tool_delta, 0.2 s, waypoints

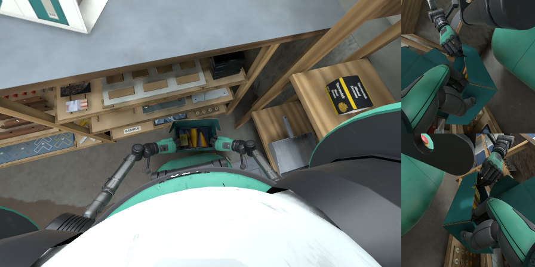R 129 775 132, -19 91 37, -98 -18 -6, 5, tips 15 34 123, 20 53 125, 3 55 126, -13 57 120, -28 53 108. L -103 768 120, 23 89 39, -97 24 2, 5, tips 15 -34 124, 21 -55 123, 4 -54 126, -12 -55 122, -27 -55 109. Base. Head -12 62. Camera 1153, 5 97 24, 100 -5 0

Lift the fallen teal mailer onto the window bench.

R492504479500499501495t502525490i499490496m500496499r501495498l502498499 L492493480500500499495t502477491i499505497m501509495r501509496l500500500 B500500500
